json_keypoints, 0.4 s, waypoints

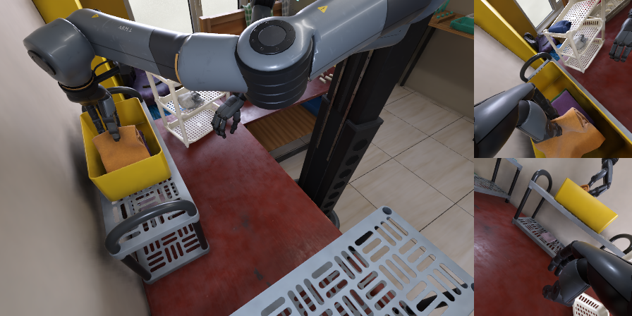R 334 -113 137, 18 12 -98, 92 34 21, 28, tips 17 24 123, 26 69 125, 6 69 124, -15 69 121. L 654 30 365, 0 30 -96, -14 95 29, 5, tips 15 -29 125, 24 -50 125, 6 -51 125, -13 -48 121. Base. Camera 500 534 743, -19 -63 -75, -94 33 -3
{"right": {"points": [313.0, -126.8, 254.0, 312.1, -121.0, 131.7, 356.4, -104.7, 141.7], "thumb": [16.7, 24.4, 123.4], "index": [25.5, 69.1, 124.5], "middle": [5.6, 69.2, 124.4], "ring": [-14.6, 69.1, 121.1]}, "left": {"points": [653.9, -5.9, 479.5, 652.4, 41.4, 368.5, 655.9, 18.0, 361.2], "thumb": [15.1, -29.1, 124.8], "index": [23.7, -49.6, 124.7], "middle": [5.6, -51.2, 125.4], "ring": [-12.6, -47.7, 120.8]}, "base": [0.0, 0.0, 0.000]}

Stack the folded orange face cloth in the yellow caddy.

{"right": {"points": [312.9, -127.3, 254.1, 311.7, -121.6, 131.8, 356.4, -105.1, 141.8], "thumb": [16.7, 24.5, 123.4], "index": [26.0, 69.5, 124.1], "middle": [5.6, 69.6, 123.8], "ring": [-14.4, 69.2, 121.1]}, "left": {"points": [656.4, -28.3, 462.3, 655.5, 16.8, 350.7, 658.3, -2.1, 344.8], "thumb": [18.6, -54.7, 116.4], "index": [22.7, -36.9, 119.7], "middle": [5.6, -44.3, 122.1], "ring": [-13.0, -47.3, 120.6]}}
